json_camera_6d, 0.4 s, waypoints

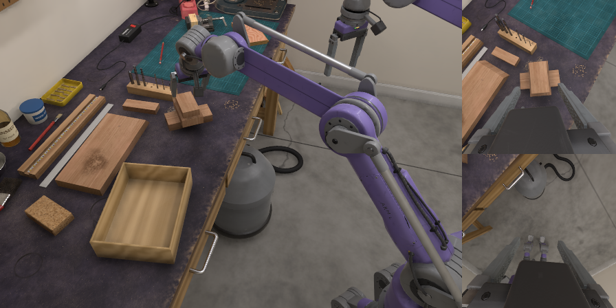R 310 -246 1019, 0 69 72, 88 -34 32, 80. L -126 -192 1077, -17 28 95, 94 -25 24, 80. Camera 803, 0 -69 -72
{"right": {"position": [0.310, -0.246, 1.019], "rotation": [-0.469, -0.638, 0.611, 0.883, -0.338, 0.325], "gripper": 0.080}, "left": {"position": [-0.126, -0.192, 1.077], "rotation": [-0.302, -0.928, 0.217, 0.938, -0.249, 0.243], "gripper": 0.080}}

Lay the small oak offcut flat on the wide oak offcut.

{"right": {"position": [0.310, -0.246, 1.019], "rotation": [-0.469, -0.638, 0.611, 0.883, -0.338, 0.325], "gripper": 0.080}, "left": {"position": [-0.127, -0.193, 1.074], "rotation": [-0.303, -0.928, 0.217, 0.937, -0.249, 0.243], "gripper": 0.080}}
